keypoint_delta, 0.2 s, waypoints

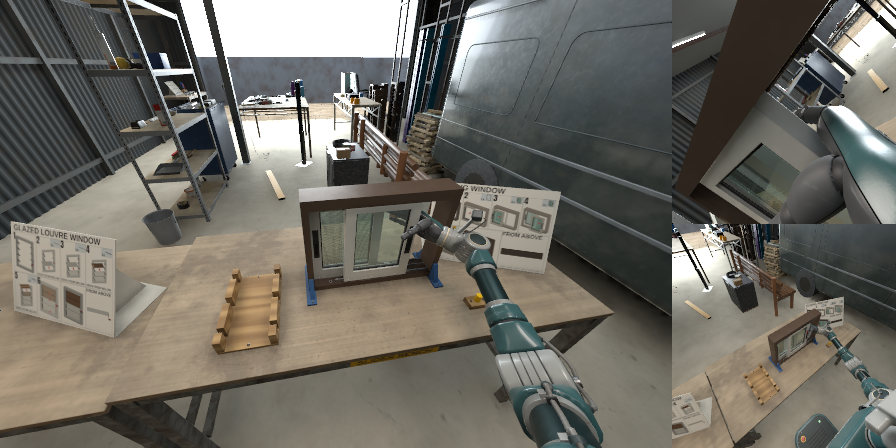R 172 371 547, -99 -8 -13, -12 -12 99, 96, tips 16 -26 117, 24 122 116, 4 134 119, -16 132 109, -34 111 97. Base. Head -8 35. Camera 630, 0 58 82, 100 0 0

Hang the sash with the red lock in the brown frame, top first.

R513493486483503536512522530t500498499i501508494m500517486r499512488l497509491 B500500500 E500500
